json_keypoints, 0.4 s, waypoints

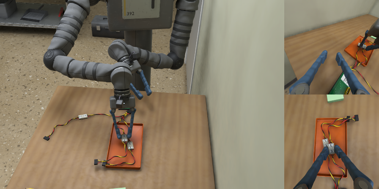R 600 -130 43, 43 -1 -90, 0 -100 1, 23. L 394 -19 82, 74 42 -53, 49 -87 1, 33. Camera 1490 -184 971, -77 11 -63, 13 99 1
{"right": {"points": [549.0, -129.0, 151.1, 600.3, -108.6, 42.4, 600.1, -151.4, 42.8]}, "left": {"points": [305.1, -69.1, 145.7, 406.7, -42.2, 81.9, 380.5, 3.7, 81.6]}}

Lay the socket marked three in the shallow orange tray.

{"right": {"points": [547.6, -134.9, 133.7, 598.9, -119.7, 25.1, 598.8, -152.1, 25.3]}, "left": {"points": [305.1, -69.0, 145.7, 406.6, -42.1, 81.9, 380.5, 3.9, 81.6]}}
